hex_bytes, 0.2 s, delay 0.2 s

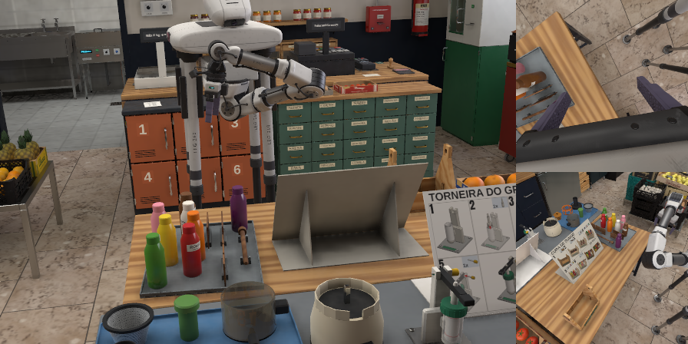R -178 460 1963, -16 99 -1, 13 3 99, 110. Base. Camera 776, -1 33 95, 100 4 0

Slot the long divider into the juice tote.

8008008008008008000009BF776800
